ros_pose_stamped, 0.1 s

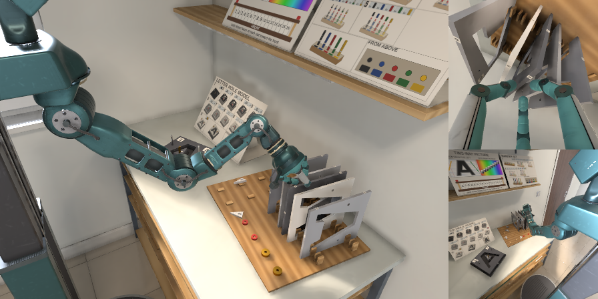R 669 -223 1075, 58 -7 -81, 12 99 0, 28, tips 0 -23 152, 19 11 152, -19 11 153. Base. Camera 55 -792 1713, 42 72 -55, 87 -50 1
pose: {position: {x: 0.6695, y: -0.2226, z: 1.0750}, orientation: {x: 0.058, y: 0.949, z: -0.019, w: 0.309}}
gripper: {position: 0.0282}
thumb: {thumb_x: 0.0000, thumb_y: -0.0226, thumb_z: 0.1522}
index: {index_x: 0.0194, index_y: 0.0112, index_z: 0.1525}
middle: {middle_x: -0.0192, middle_y: 0.0111, middle_z: 0.1525}
base: {forward: 0.0000, left: 0.0000, turn_left: 0.000}

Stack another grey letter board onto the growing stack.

pose: {position: {x: 0.6720, y: -0.2229, z: 1.0589}, orientation: {x: 0.057, y: 0.949, z: -0.019, w: 0.310}}
thumb: {thumb_x: 0.0000, thumb_y: -0.0227, thumb_z: 0.1522}
index: {index_x: 0.0197, index_y: 0.0115, index_z: 0.1526}
middle: {middle_x: -0.0194, middle_y: 0.0113, middle_z: 0.1527}
base: {forward: 0.0001, left: 0.0000, turn_left: 0.000}
